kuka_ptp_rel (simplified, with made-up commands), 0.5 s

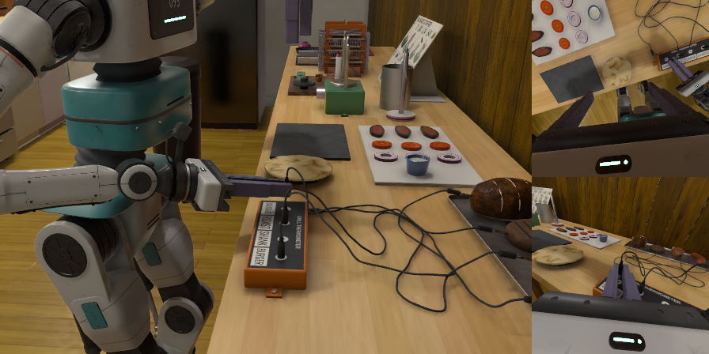R joints -32 44 -15 134 -165 9 11, 390 -126 76, 79 58 -21, 60 -80 0, 10. L joints 124 34 -91 106 -57 99 -106, 368 117 318, 0 0 -100, 0 -100 0, 128. Torso joints 384. Base. Camera 582 -978 438, -23 90 -36, 97 25 0

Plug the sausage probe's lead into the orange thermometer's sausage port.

R: PTP_REL {A1 -1.12, A2 -2.37, A3 0.01, A4 -1.49, A5 0.05, A6 -2.84, A7 -2.22}
R: GRIP(0.0)
L: PTP_REL {A1 0.04, A2 0.02, A3 0.03, A4 0.08, A5 0.03, A6 0.00, A7 0.06}
